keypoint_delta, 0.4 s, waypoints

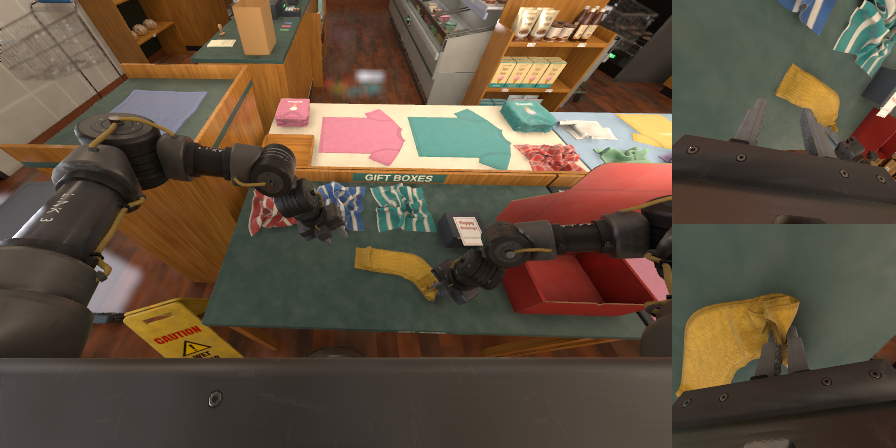R 314 683 239, -7 99 12, 52 14 -84, 9. L 0 552 347, 41 91 9, 89 -42 19, 43. Base. Head 0 54. Camera 1503, 0 81 58, 100 0 0

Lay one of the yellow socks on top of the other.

R485486525527507454523496461 L500500500 B500500500 E500500
